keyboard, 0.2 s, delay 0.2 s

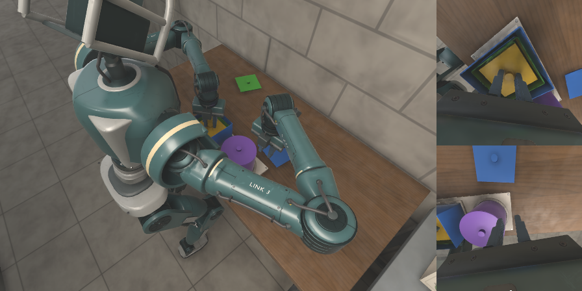R 142 648 419, 0 100 0, 72 0 -69, 24. L -47 706 585, -1 100 1, 98 1 -17, 24. Base. Camera 811, -2 83 56, 100 2 0

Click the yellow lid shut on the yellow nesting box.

L> a1 f9 w1
